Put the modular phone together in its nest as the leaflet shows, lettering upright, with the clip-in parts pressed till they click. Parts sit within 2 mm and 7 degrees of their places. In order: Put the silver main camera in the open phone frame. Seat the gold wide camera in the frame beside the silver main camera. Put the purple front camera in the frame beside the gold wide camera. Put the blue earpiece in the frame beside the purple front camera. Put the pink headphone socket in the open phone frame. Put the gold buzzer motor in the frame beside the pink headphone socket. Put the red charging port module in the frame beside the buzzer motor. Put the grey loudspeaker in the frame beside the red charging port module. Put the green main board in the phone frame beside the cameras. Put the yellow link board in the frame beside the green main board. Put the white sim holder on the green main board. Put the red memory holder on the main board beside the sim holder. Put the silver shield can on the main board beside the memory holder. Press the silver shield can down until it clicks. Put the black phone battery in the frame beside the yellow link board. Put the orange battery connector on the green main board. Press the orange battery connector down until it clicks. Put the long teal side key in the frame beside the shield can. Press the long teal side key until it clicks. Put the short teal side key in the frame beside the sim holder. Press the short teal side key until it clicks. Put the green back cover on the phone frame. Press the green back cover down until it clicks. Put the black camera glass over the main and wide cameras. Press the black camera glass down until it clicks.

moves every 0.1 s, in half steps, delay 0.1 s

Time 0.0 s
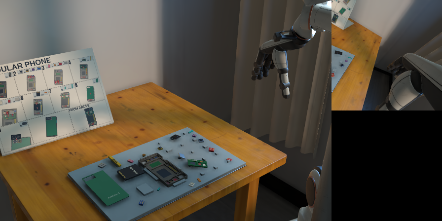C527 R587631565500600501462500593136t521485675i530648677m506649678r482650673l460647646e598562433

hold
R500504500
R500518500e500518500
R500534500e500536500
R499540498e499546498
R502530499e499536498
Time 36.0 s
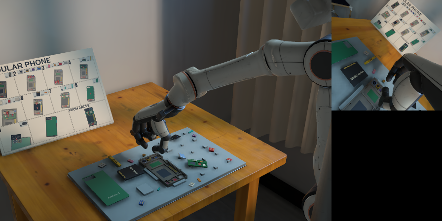C527 R487676536501600501420500561008t525546655i525588657m508562606r486557594l470556584e587571456

R518494499498464499500
R521494500498460499500
R520492498498458499500
R520492498498460499500
R516494499498468499500
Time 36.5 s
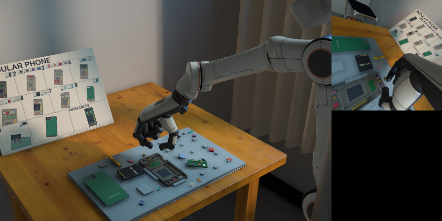C527 R492675535503600501404502529008t525546655i525588657m508562606r486557594l470556584e587572458

R513496500498478499500
R508498500498488499500
hold
hold
hold
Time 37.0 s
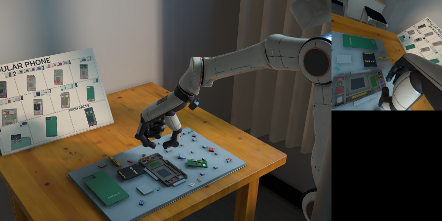C527 R494674535504600500401504514008t525546655i525588657m508562606r486557594l470556584e586572461

R500504492
R500512485
R499520482
R499524484
R500522487
R503516495
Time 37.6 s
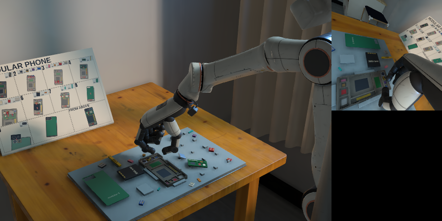C527 R494679532504600500401504515008t525546655i525588657m508562606r486557594l470556584e586572460

R502508499
R502504499
R500506500
R496512501
R496510501
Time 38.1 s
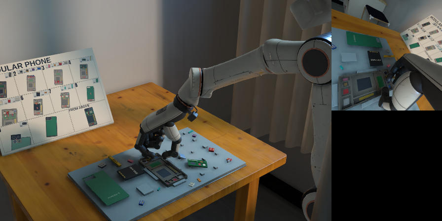C527 R494682532504600500401504515008t525546655i525588657m508562606r486557594l470556584e585572461

R496502501
R498498499
R498498499
hold
R500498500i499502501
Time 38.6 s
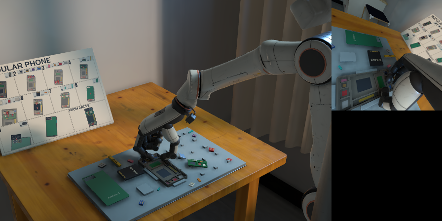C527 R492683532504600500401504515007t525546655i525586656m508562606r486557594l470556584e584573462

hold
hold
R500492500
R501484502i499503501
R502474508501500502500
